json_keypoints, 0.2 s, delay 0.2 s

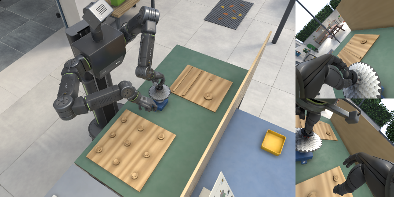R 513 -92 212, 0 0 -100, 76 65 0, 60, tips 12 3 105, 20 76 105, 5 76 105, -8 34 55, -18 33 50. L 439 95 192, 0 3 -100, -8 -100 -3, 21, tips 13 -23 105, 20 -57 105, 6 -56 105, -8 -33 55, -18 -32 50. Base. Camera 1067 -626 1259, -45 44 -78, 74 67 -4
{"right": {"points": [513.6, -91.9, 331.8, 482.7, -117.5, 211.9, 543.3, -65.9, 211.7], "thumb": [12.4, 3.5, 104.8], "index": [20.2, 75.6, 105.4], "middle": [5.1, 75.7, 104.9], "ring": [-8.2, 34.3, 55.2], "little": [-17.6, 33.0, 49.7]}, "left": {"points": [438.3, 92.2, 311.5, 436.9, 74.9, 191.1, 440.2, 115.6, 192.1], "thumb": [12.6, -23.0, 104.7], "index": [20.3, -56.6, 105.2], "middle": [5.6, -56.2, 105.3], "ring": [-8.1, -33.5, 55.4], "little": [-17.9, -32.5, 49.5]}, "base": [0.0, 0.0, 0.000]}

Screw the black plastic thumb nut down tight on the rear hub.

{"right": {"points": [513.5, -91.9, 331.8, 482.8, -117.5, 212.0, 543.1, -66.0, 211.7], "thumb": [12.8, 4.0, 104.8], "index": [20.1, 75.8, 105.4], "middle": [5.1, 75.9, 104.9], "ring": [-8.2, 34.4, 54.7], "little": [-18.2, 33.4, 49.3]}, "left": {"points": [438.3, 92.0, 310.9, 436.8, 83.5, 190.6, 440.7, 106.6, 191.2], "thumb": [13.5, -31.8, 102.6], "index": [19.5, -51.9, 104.5], "middle": [4.7, -51.7, 104.4], "ring": [-8.1, -33.5, 52.4], "little": [-16.9, -32.8, 46.9]}}
